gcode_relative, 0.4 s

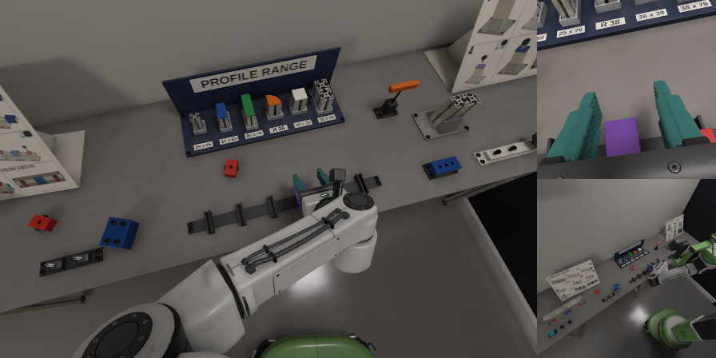R 718 83 84, 80 17 -58, 20 -98 0, 53. Base. Camera 498 193 653, 36 -1 -93, -4 -100 0

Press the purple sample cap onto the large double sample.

G91 G1 X-47.7 Y1.2 Z-8.9
